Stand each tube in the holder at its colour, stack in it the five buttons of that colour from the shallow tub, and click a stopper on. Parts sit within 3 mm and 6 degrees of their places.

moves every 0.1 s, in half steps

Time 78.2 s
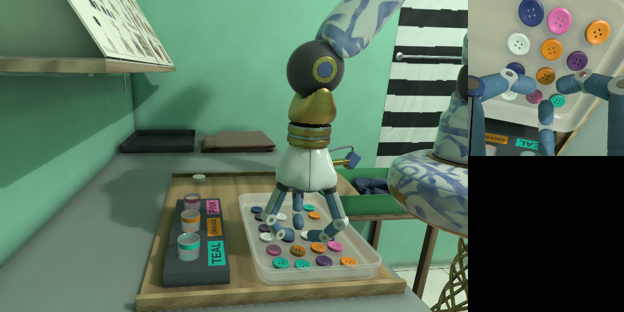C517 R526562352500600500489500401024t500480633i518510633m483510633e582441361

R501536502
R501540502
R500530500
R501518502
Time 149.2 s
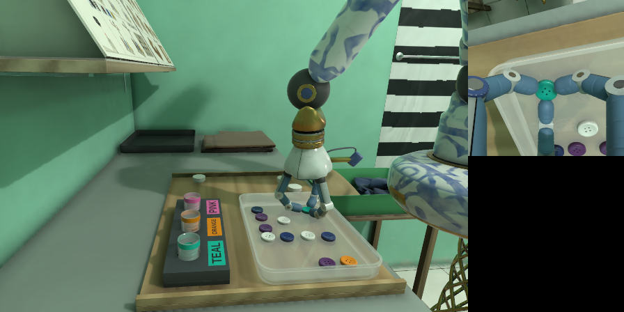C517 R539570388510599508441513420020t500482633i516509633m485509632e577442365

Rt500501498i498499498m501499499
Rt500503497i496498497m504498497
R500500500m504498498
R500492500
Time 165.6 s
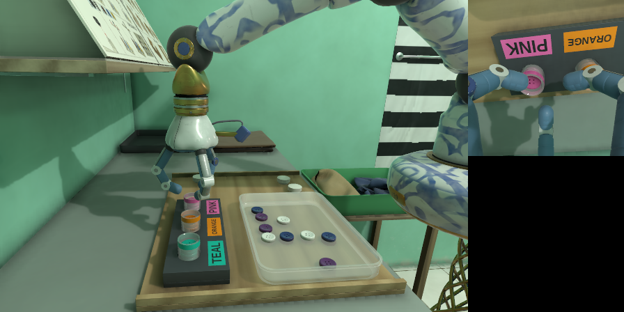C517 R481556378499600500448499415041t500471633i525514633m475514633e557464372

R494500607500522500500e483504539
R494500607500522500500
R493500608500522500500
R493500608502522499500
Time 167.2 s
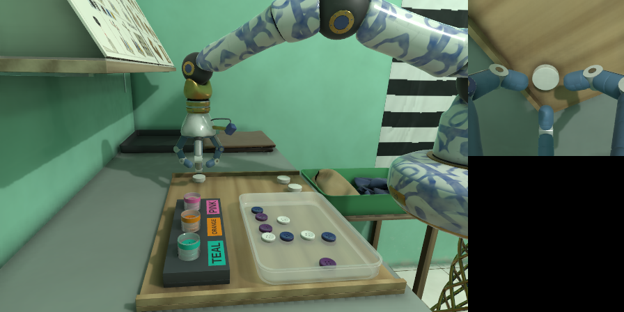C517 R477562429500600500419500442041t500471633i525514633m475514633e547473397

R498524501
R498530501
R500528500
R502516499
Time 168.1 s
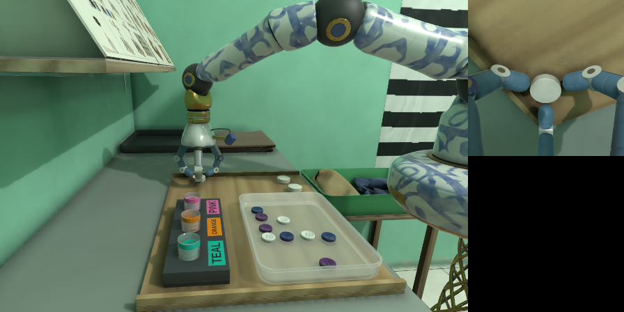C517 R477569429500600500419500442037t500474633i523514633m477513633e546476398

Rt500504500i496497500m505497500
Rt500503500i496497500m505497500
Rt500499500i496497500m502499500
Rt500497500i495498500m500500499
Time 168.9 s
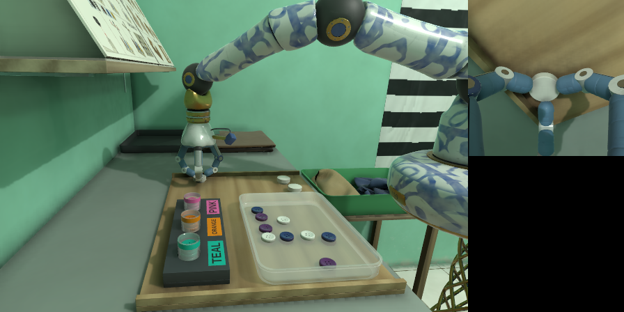C517 R477568429499600500419500442028t500476632i518510632m482510632e546476398

Rt500505498i494497497m506496497
R500498500m506496497
R500480500t500506498i493496496m507496497
R500456497t500506497i492495495m508495495
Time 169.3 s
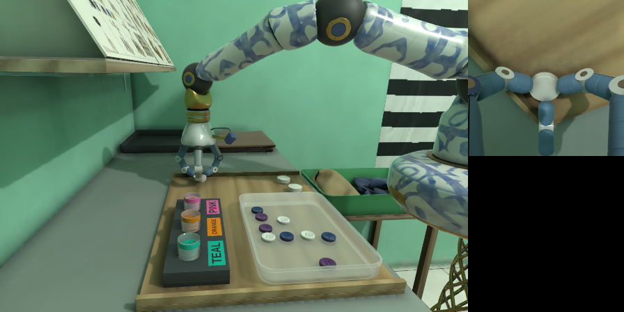C517 R477568429500600500419500442027t500476632i518511632m482510632e546475397

R500436486i494496496m507496496
R503432469t500505497
R505444441
R506462415e517470444
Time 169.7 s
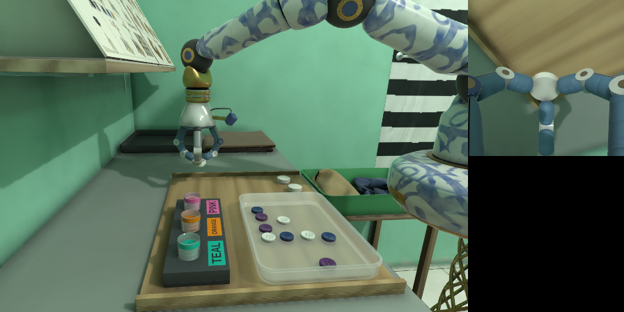C517 R477555423499600500419499442027t500476633i518511632m483510633e550467393

R506480398e517480434
R508492389
R509496388
R509496388
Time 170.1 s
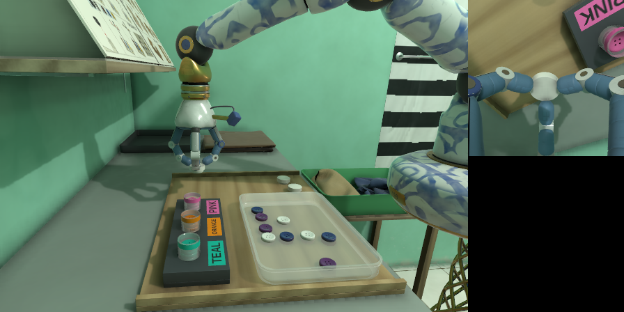C517 R479552400499600500419499442027t500476633i518511632m483510633e554463380

R509496388
R509496388
R508498389
R507498388e516512447
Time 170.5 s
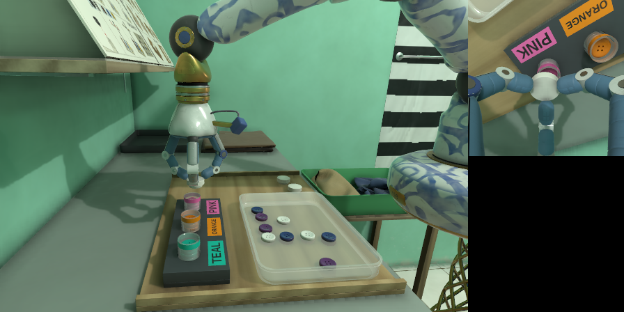C517 R481551380499600500419500442027t500476633i518511632m483510633e558462369

R508498387
R508496387
R509496391
R508498397
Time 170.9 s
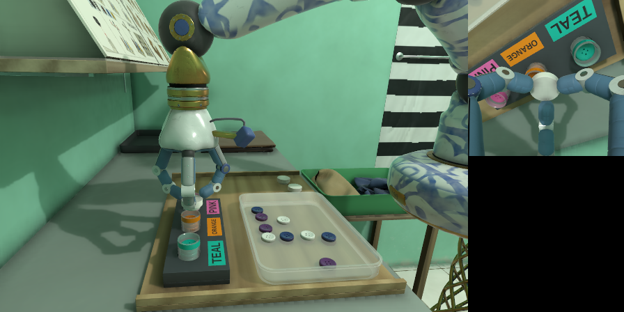C517 R483551354500600500419500442027t500476633i518511632m483510633e561466359

R506508425
R504518458i494495497
R502516482
hold
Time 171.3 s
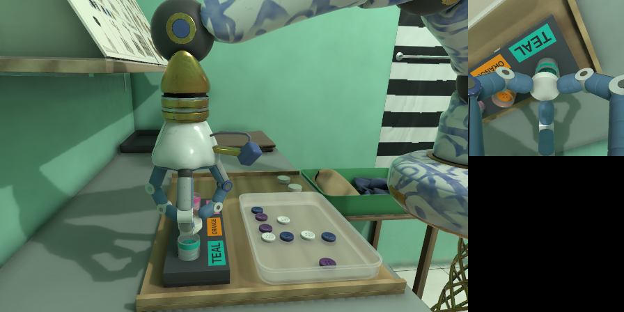C517 R484553343500600500419500442027t500476633i519510633m483511633e562470356

hold
hold
hold
R497510500t500507496i492494494m509495494
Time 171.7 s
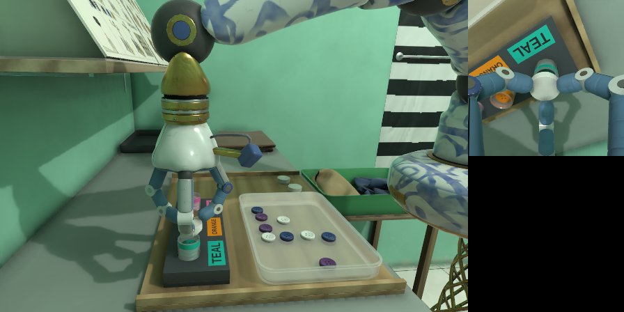C517 R484553343500600500419500442027t500476633i519510633m483511633e562470356

R496520498t500512493i485490489m515491489
R497524500t500517489i480487483m520488483
R500520500m521488483
R500518500i479487483
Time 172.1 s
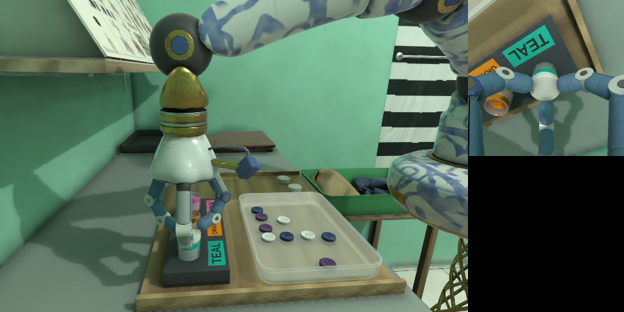C517 R483557342500600500419500442027t500476633i519510633m483511632e561472356

R500522500t500518489i478486482m522487482
R500528500t500520487i476485479m524485479
R500532500t500522486i473485476m526484476
R500534500m527484475
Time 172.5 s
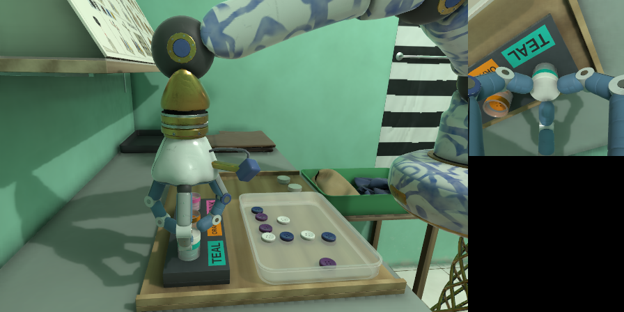C517 R483558342499600500419499441028t500476632i519511632m483511632e560473356

Rt500523486i472484476m527483475
hold
hold
R500520500e499512491
R500508500
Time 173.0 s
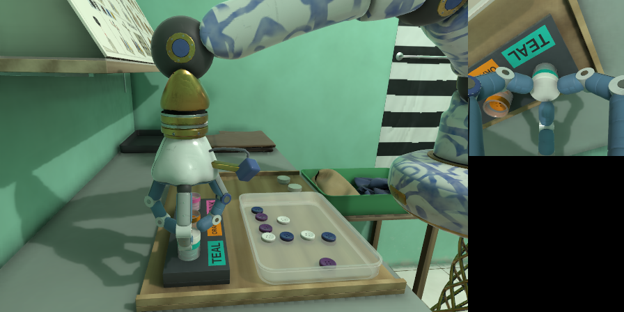C517 R483558343500600500419500442028t500477632i519511632m482511632e560473355

R499498498
R500488500
R500488500t500523484i472484474m528483474
Rt500520486i476486478m525485478
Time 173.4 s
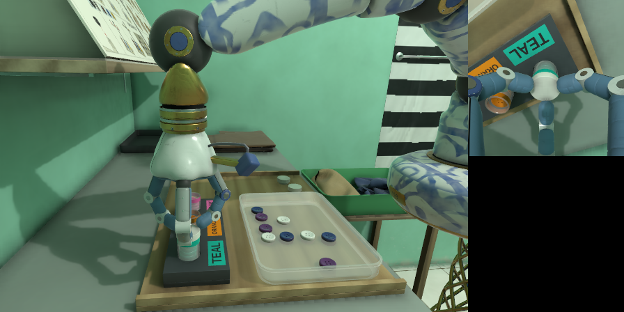C517 R483556342500600500419500442027t500477633i518511633m483511633e561472355

R500498500t500517489i479488483m521487483
R500498500m521487482
hold
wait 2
R500506500t500515490i481489485m520488484
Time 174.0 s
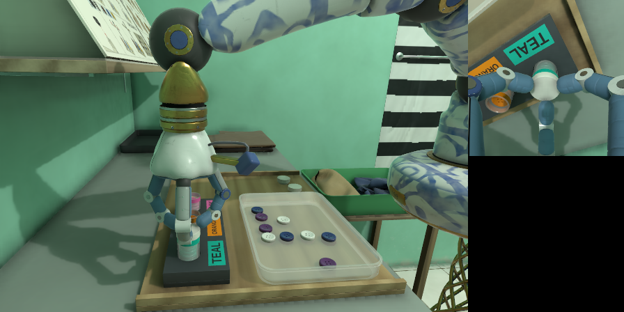C517 R483556342500600500419500442027t500477633i518511633m483511633e561472355

R500512500t500512492i484491488m516490488
R500510500t500510493i487492490m514492490
Rt500509495i489493492m512493492
hold
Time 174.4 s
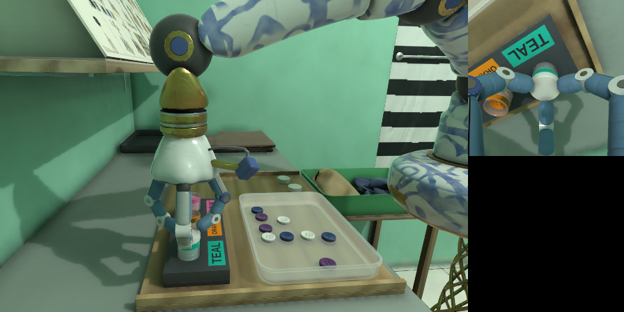C517 R483557342500600500419500442027t500477633i518511633m483511633e561472355

Rt500507496i491494494m510494494
Rt500505497i493496496m507496496
Rt500502499i498499499m503498499
Rt500499500i501500500m499500500
Ri501501500m499501500
Rt500497500i502501500m498501500
Rt500497500i503502500m497502500
Rt500494500i506503500m493504500
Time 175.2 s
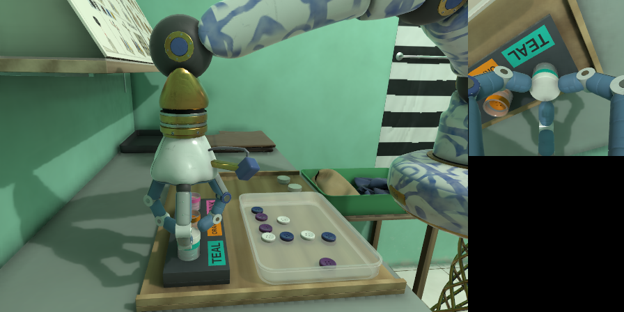C517 R483557342500600500419500442030t500475633i520511633m482511633e561473355

Rt500496500i505503500
hold
hold
R501496502
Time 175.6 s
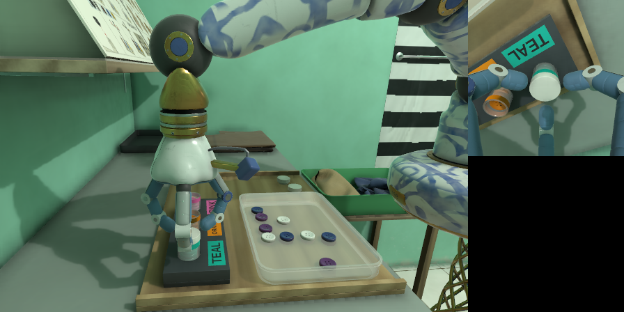C517 R483557342500600500419500442042t500470633i525514633m475515633e561473355

R506484508500498500500t500501500
R513472518500496500500
R533478543500492500500
R552492571502488499500
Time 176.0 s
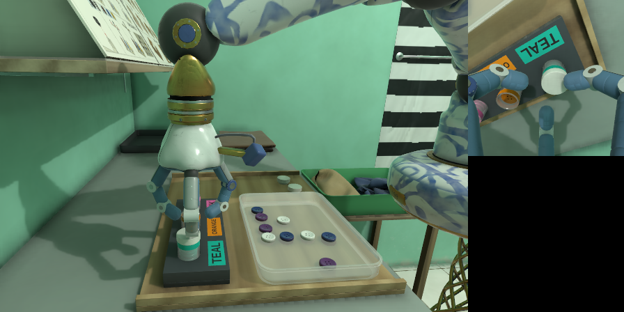C517 R486554347499600500421499439042t500471633i525514633m475515633e564466356

R564500584502486499500
R565502586502486499500
R565502586502486499500e532442524
R565502589502486499500e528450529
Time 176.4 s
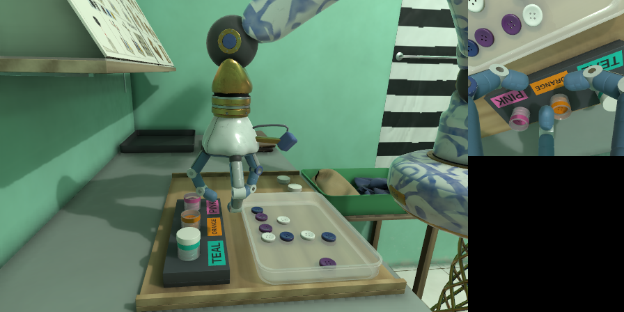C517 R499554364499600500427499431042t500471633i525514633m475515633e571451360

R567502588500486497500e526452533
R565502589500486497500e522456538
R564502587502488499500e522458541
R564502587502488499500e521462544
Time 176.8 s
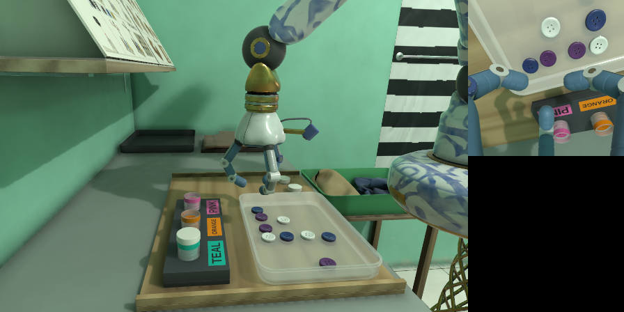C517 R513555383499600500434500425042t500471633i525514633m475515633e576442369

R567502588502486499500e519466545
R564502587500486497500e518468546
R564502587499486498500e516472547
R563504586500486500500e515476548
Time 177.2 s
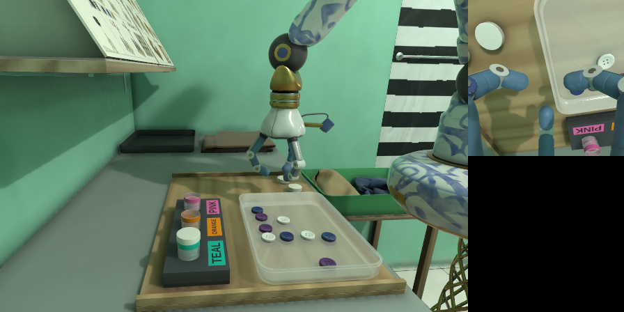C517 R526555401500600500442499418042t500471633i525514633m475515633e580435379

R561512579502488499500
R552520571502490499500
R535530546502492499500
R515534521
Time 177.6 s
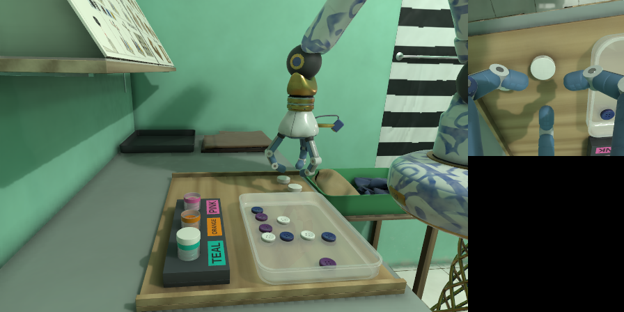C517 R537559415500600500449500414042t500471633i525514633m475515633e580433388

R503524505502498499500
hold
hold
R500500500
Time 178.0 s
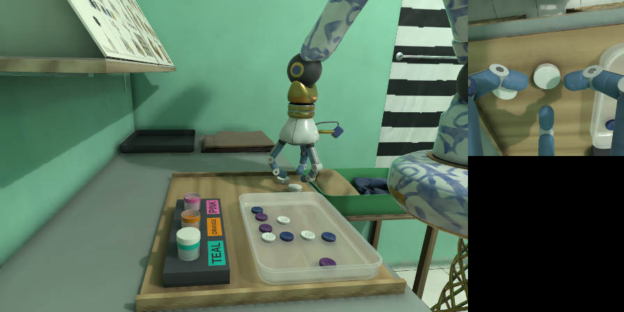C517 R538562416500600500450500414042t500471633i525514633m475515633e578434388

hold
hold
R500512497
R500526497
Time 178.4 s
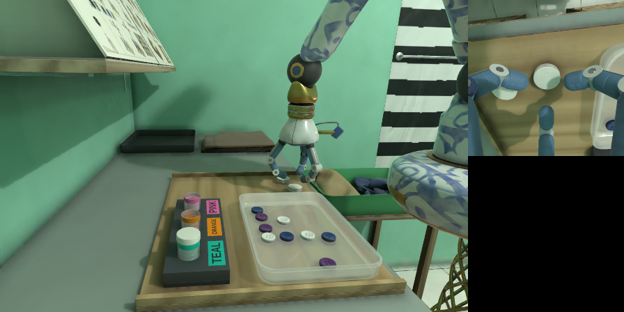C517 R538563416500600500450500414042t500471633i525514633m475515633e577435388

R502532499
R500528500
R502516499
hold
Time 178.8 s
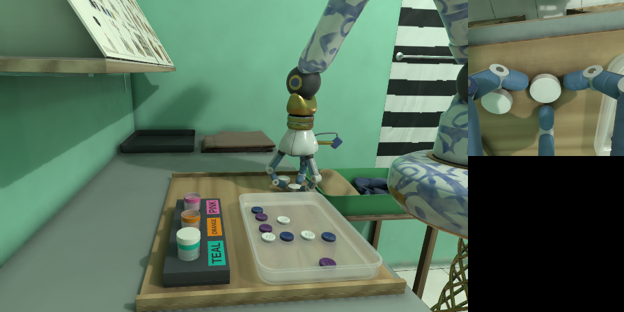C517 R538569415500600500450501414042t500471633i525514633m475515633e573437389

hold
hold
R498500501t500504500i497498500m503498500
Rt500506500i495497500m505497500
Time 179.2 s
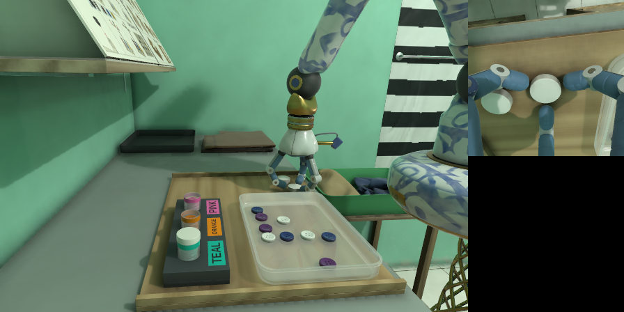C517 R538569415500600500450500414041t500472633i525514633m475515633e573437390

R500500500
Rt500504500i495497500m505497500
Rt500503500i495497500m505497500
Ri495497499m502498499
Rt500500498i497498497m503498497
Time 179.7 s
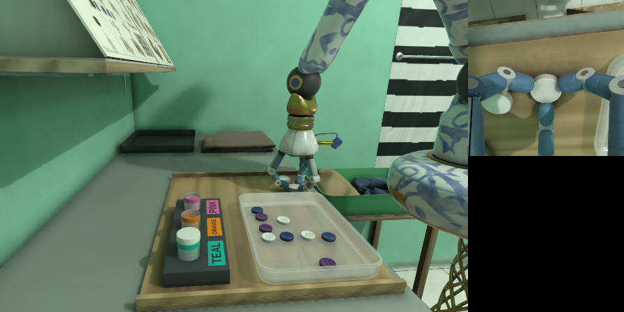C517 R538569415500600500450500414029t500477634i519511634m481512634e573437390

Rt500501497i495497496m505497496
R500496500
R500478500t500502499i497499498m504498498
R497456500t500503499i496498498
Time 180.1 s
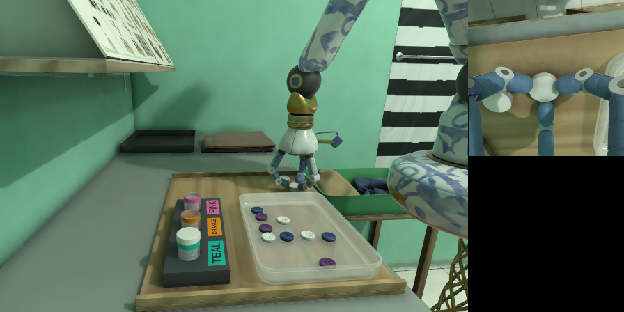C517 R538567415500600500450500414028t500476632i518510632m482511632e575436389

R490438490t500504498m504497498
R477432477i495497497m505497498e538476474
R455442456t500505497i494496496m506496497e521492463
R435464438t500506497
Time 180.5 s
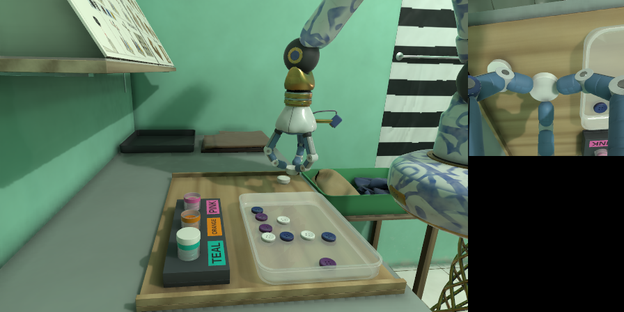C517 R533554411500600500450500414028t500476632i518510632m482511632e582432384

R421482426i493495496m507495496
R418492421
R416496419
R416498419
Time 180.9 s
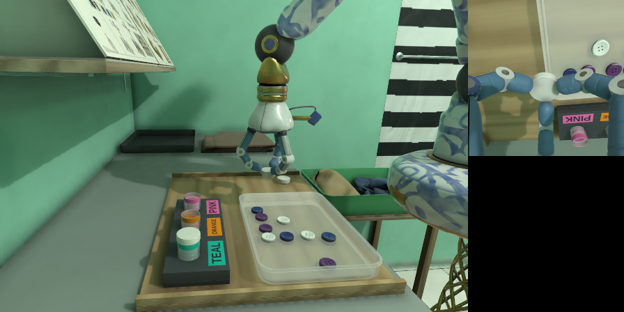C517 R516551395501600501450501414027t500476632i518510632m482510632e577438376

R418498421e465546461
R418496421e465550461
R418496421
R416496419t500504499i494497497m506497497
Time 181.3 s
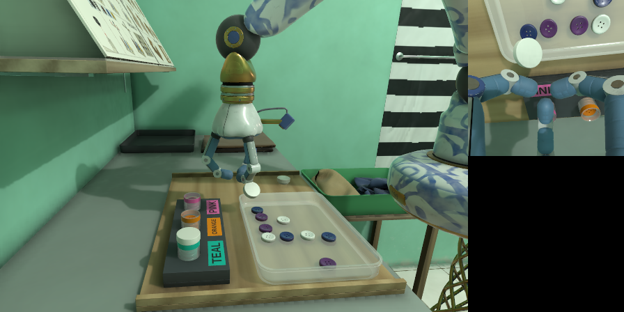C517 R501551380501600501450501414015t500481630i513507629m487507629e569449368

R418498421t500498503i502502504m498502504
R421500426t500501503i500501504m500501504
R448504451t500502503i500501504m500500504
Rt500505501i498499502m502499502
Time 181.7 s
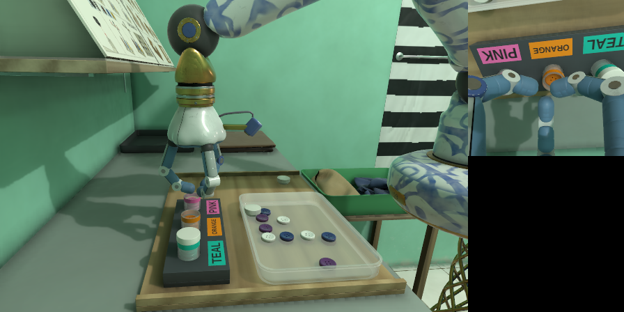C517 R484551363501600501450501414013t500483632i512507632m488507632e561462365

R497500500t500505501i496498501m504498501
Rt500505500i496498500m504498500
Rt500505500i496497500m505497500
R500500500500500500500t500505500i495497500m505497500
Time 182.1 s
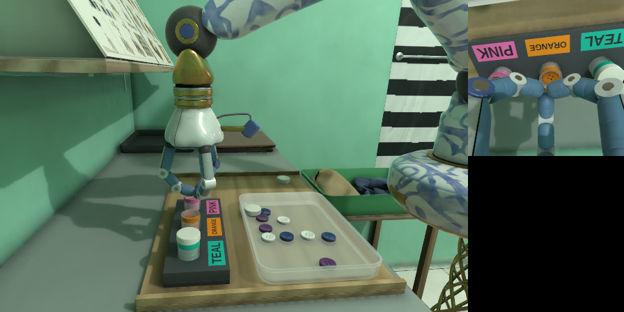C517 R484551363500600500450500414003t500489633i508505633m492505633e561462365

R507498503500506500500t500496500i506503500m494503500
R519494509500518500500t500489500i511507499m489507499
R534490517500528500500t500483500i516509499m484509499
R547494521500536500500t500484501i514508500m486509500
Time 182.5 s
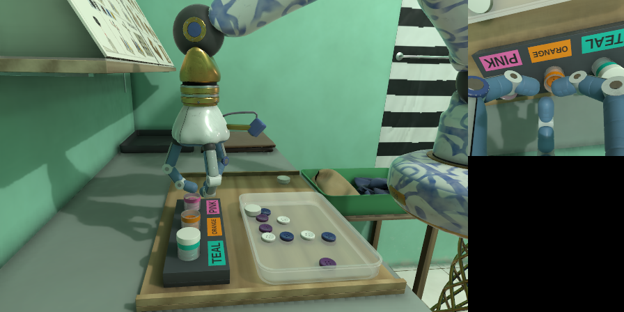C517 R487550365500600500440500420020t500481633i516509632m485509632e563458364

R552502525500540500500
R552504525500540500500t500496499i505503500m495503500
R553504526500540500500t500499499
R554502525502540499500
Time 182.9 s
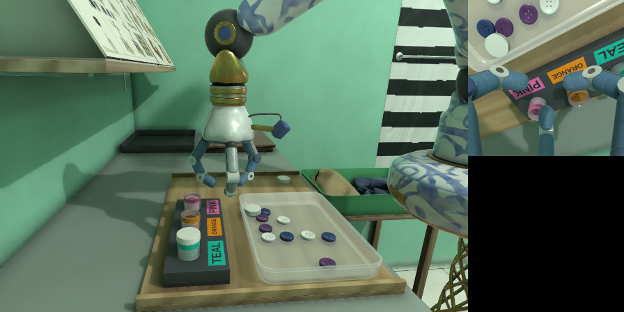C517 R498551370500600500420499440041t500471633i525514633m475514633e570450363

R554504525502540499500
R552506525500540500500e529480489
R551514523500540500500
R544526521500540497500
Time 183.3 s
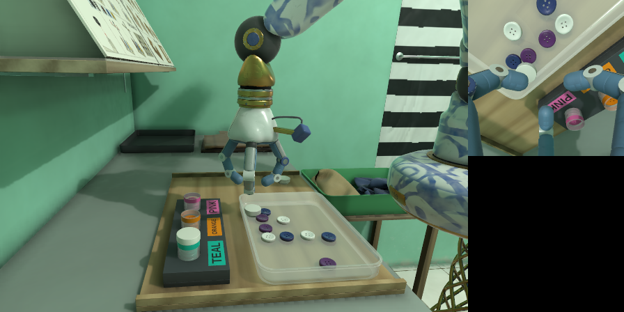C517 R509552375499600500406499466042t500471633i525514632m475515633e576445362

R533536516500538497500
R519542509500530500500
R510536503500522500500
R504522502500512500500
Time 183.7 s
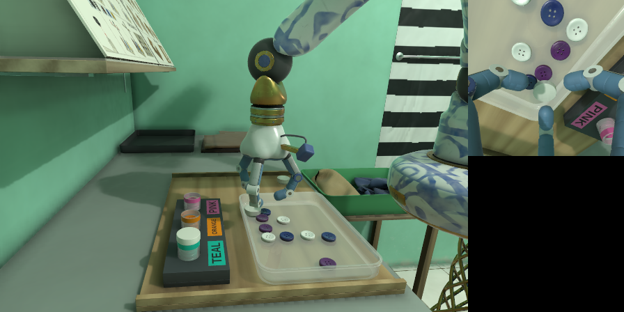C517 R514560377500600500401500488042t500471633i525514632m475515633e575447360

hold
hold
R499498498500500500500
hold
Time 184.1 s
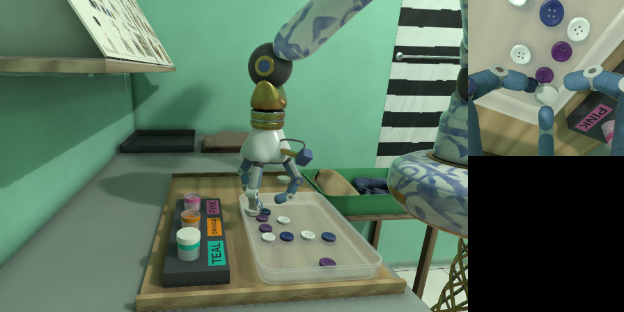C517 R514561377500600500401500490042t500471633i525514632m475515633e575448360

R500500500
R503504500
R504516499
R506524498
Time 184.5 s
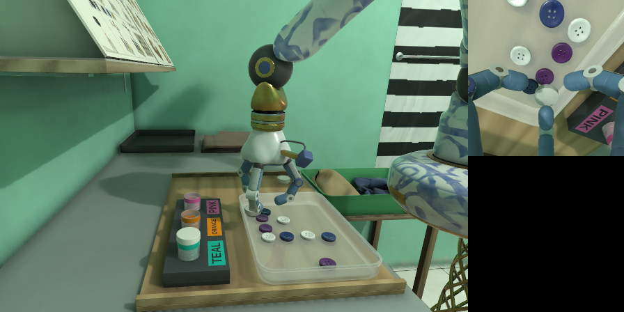C517 R514563377500600500401500490042t500471633i525514632m475515633e575448360

R503528498
R500524500
R500516500
R503508500
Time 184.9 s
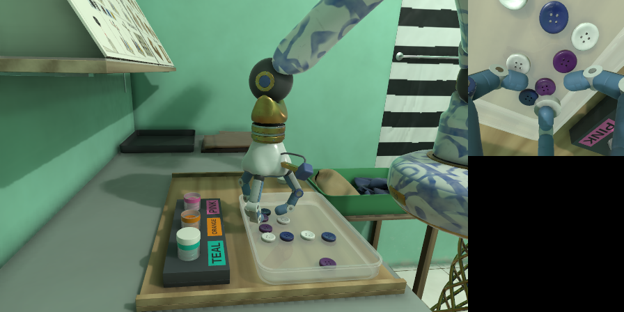C517 R515567377500600500401500490041t500471633i525514632m476514631e573450359

R510506498
R515504494
R520504493m498500503
R520504493
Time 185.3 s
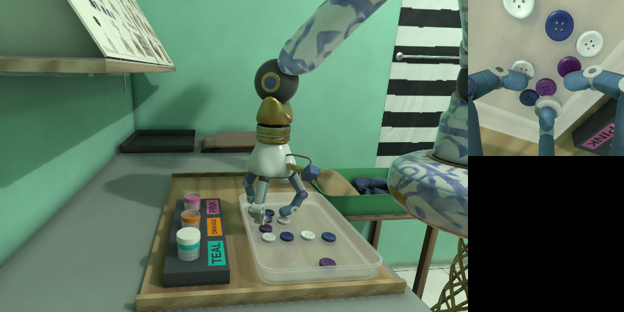C517 R517567376499600500401499490041t500471633i525514632m476515631e574449359

R520504493m497500504
R520504493
R514502495m497500504
R506500498m497500504e503502493
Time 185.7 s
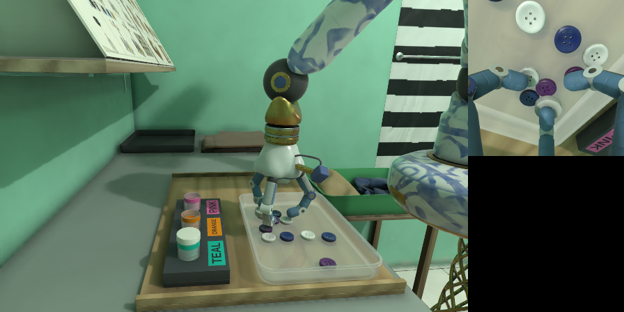C517 R520567375499600501401499490041t500471633i525514632m476515632e576447359

R502494499
R500486500m496500503
R498474504
R492470510m500500499
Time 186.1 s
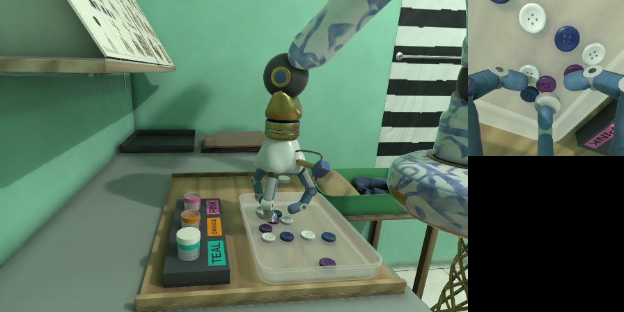C517 R520564375500600500401500490043t500471633i525514632m473514635e578446358

R484480519m502500498
R477490526
R475496527
R481498521
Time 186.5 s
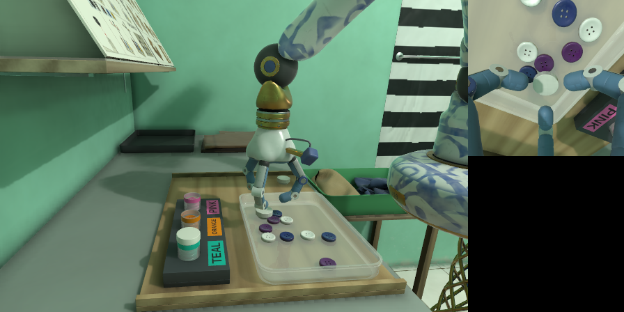C517 R516561380500600500401500490042t500471633i525514632m474514633e576446361

R489500512
hold
hold
hold
hold
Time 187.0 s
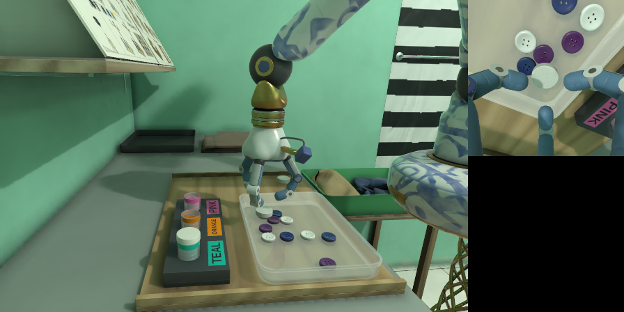C517 R515561382500600500401500490042t500471633i525514632m474514633e574447362

R502514499
R503528498
R504532499
R503528500
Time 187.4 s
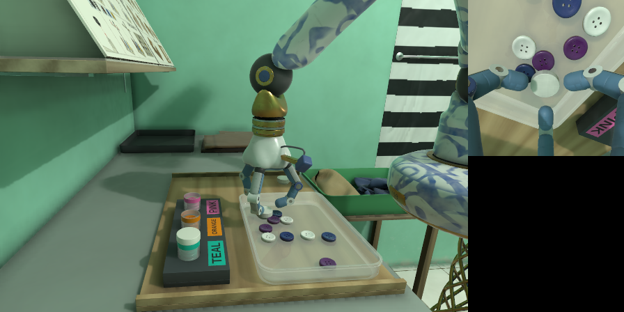C517 R515565381500600500401500490042t500471633i525514632m474514633e573449361

R500518500
hold
hold
R501498502
hold
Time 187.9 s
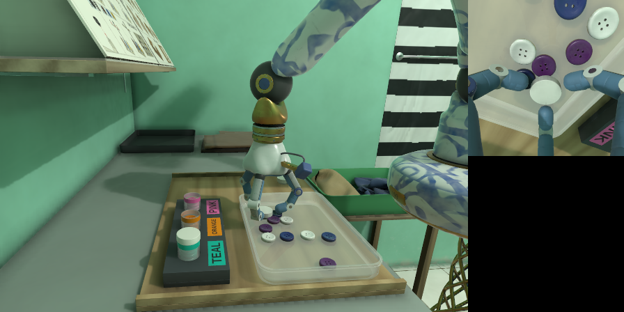C517 R515568381500600500401500490042t500471633i525514632m474514633e572450361

hold
Rt500506500i496498500m505497500
hold
Ri496498500
Rt500503500i496498500m505497499
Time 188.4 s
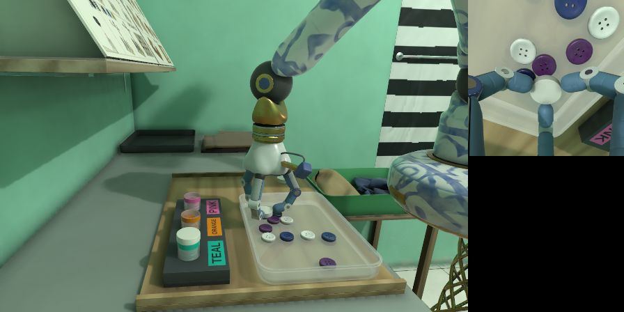C517 R515568381500600500401500490033t500476633i522513632m479512633e572450361

Rt500502500i496498500m505497499
Rt500503500i496498500m502499500
Rt500500499i498499499m503499499
Rt500502497i495497496m506497496
Rt500504496i491495494m510495494
